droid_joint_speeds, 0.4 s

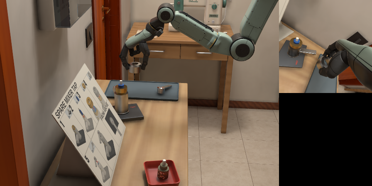R joints -21 13 107 -4 -83 5, 611 204 169, 0 -1 -100, 97 25 0, 47, tips 19 24 149, 31 89 150, 8 90 150, -13 52 68. Torso joints 785. Base. Camera -116 1730 790, 38 -83 -41, -91 -42 0

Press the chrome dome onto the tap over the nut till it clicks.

[-0.45, 0.28, -0.17, -0.27, -0.16, 0.37, 0.72, 0.000, 0.000, 0.000, 0.000, 0.000, 0.000, 0.000, 0.000, 0.000, 0.000, 0.000, 0.000, 0.000, 0.000, 0.000, 0.000]
